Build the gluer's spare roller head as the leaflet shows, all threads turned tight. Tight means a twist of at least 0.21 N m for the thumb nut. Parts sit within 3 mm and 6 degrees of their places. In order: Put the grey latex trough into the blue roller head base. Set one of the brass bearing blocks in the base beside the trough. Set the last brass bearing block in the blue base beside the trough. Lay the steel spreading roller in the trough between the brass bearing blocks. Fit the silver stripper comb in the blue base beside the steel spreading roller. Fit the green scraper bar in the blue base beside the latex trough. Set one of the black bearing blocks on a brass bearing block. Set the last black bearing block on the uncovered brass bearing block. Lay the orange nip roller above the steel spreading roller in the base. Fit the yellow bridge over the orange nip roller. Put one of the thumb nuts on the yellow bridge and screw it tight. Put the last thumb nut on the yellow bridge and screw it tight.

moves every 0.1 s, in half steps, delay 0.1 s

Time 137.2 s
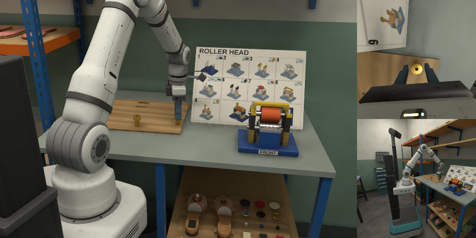C524 R499627536500600499506499400034e467510471

R500500500500500500466
hold
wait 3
R500482500
R500460500
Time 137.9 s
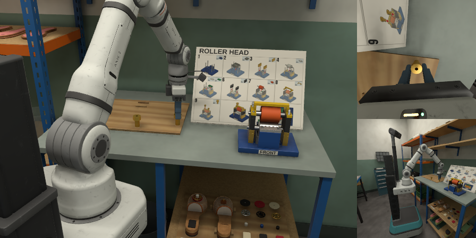C524 R499626536500600499506499400029e467510471

R502432499
R506414498502498499500
R521406491506492495500
R542410483511482491500
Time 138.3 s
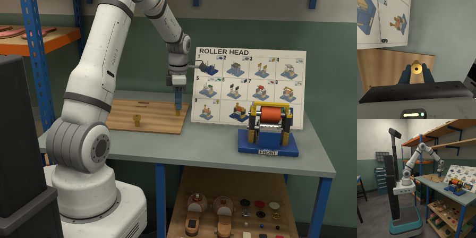C524 R500612536501600500507500400029e464504463

R566426472516472485500
R586444464518466481500
R592454459517462479500
R594458458513462477500
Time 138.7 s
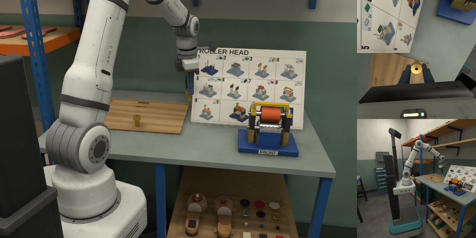C524 R512599530509599511524509403029e464499453

R595462460509462478500
R594464458504462479500
R594468455498462481500
R595470452493462480500
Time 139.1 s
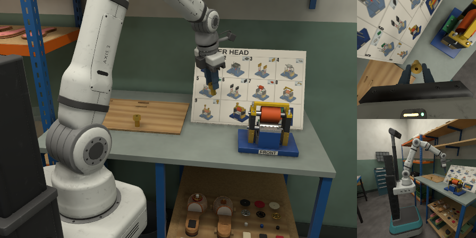C524 R531591521518596522551509415029e465496444

R595472452488460484500
R595474452486460485500
R595480452484462489500
R595486450482462496500
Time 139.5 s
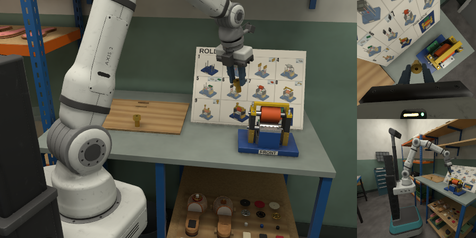C524 R551585511523595521573497432029e471497442

R595492450480460503500
R594496448476458508500
R589502449475458514500
R585506450476460518500
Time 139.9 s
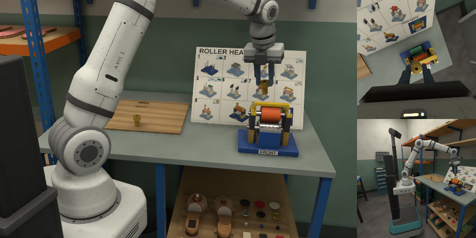C524 R570583500516598513590491457029e484503444

R573516457482466519500
R553524467487474515500
R529528482492484509500
R512526493
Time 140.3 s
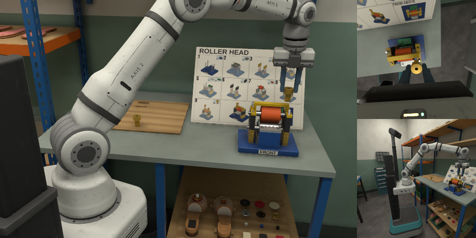C524 R585586491501600502598499481029e502516448

hold
R499504498
hold
hold
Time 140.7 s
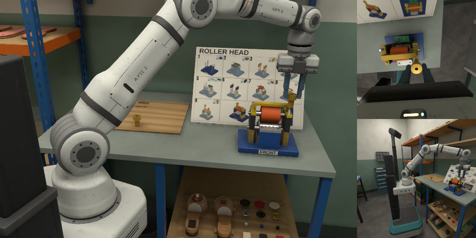C524 R586590490500600500599500484029e504518449

R500500500
R500504500
R500508500
R500510500498500501500
R500510500
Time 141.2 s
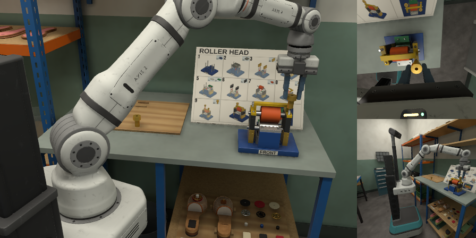C524 R587591490500600500599500484029e504518449

R500510500
R499510498
R499510498
R500510500
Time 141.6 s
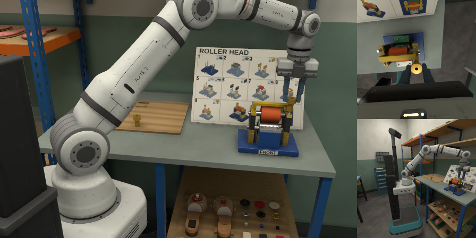C524 R587593490500600499599500484029e505519449

R500508500
hold
hold
R500502500500544500500
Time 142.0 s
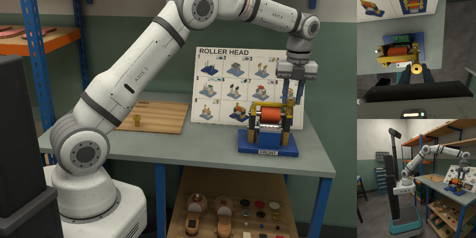C524 R586595490500600499599500484029e505519449

R500502500500588500500
R500502500500608500500
R500502500499610498500
R500502500499610498500
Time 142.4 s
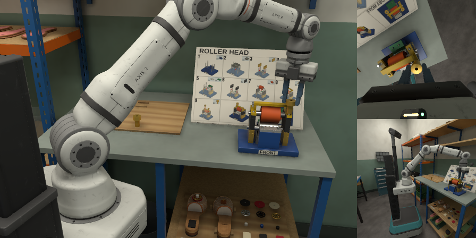C524 R586595490500600500580500439029e505519449

R500502500500610500500
R500502500500610500500
R500502500500610500500
R500502500500610500500
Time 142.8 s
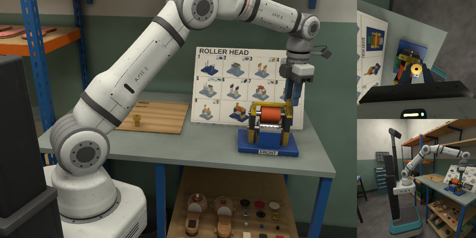C524 R586595490500600500514500401029e505519449

R500502500500610500500
R500502500500610500500
R500502500500610500500
R501502502500610500500
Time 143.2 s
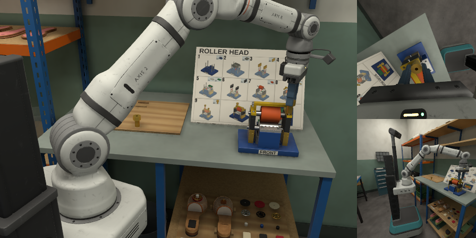C524 R586595490500600500432500427029e505519449

R501502502498610501500
R501502502498610501500
R501502502500610500500
R501502502500610500500
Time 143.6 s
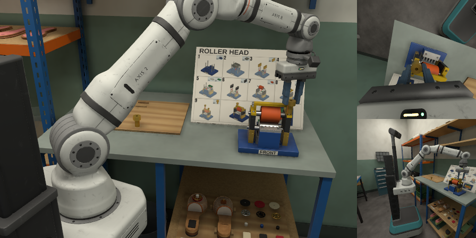C524 R586595490500600499400500496029e505519449

R501502502500610500500
R501502502499610498500
R501502502499602498500
R501502502500566500500
